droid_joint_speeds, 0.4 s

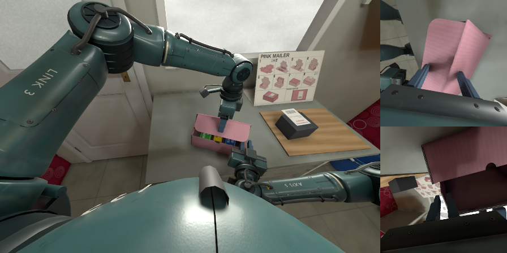R joints 55 41 -110 130 -32 -108 109, 412 -169 120, 96 -20 -20, 21 98 4, 16. L joints 107 -4 -115 73 115 -72 -29, 464 -70 170, -1 1 -100, 99 -14 -1, 69. Torso joints 428. Base. Head 7 49. Camera 107 10 534, 66 9 -75, 13 -99 0

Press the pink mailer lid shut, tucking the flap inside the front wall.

[0.01, 0.26, 0.14, 0.17, 0.39, 0.31, -0.10, 1.00, 0.00, 0.00, 0.00, 0.00, 0.00, 0.00, 0.00, 0.37, -0.001, 0.000, 0.000, 0.000, 0.00, 0.00]
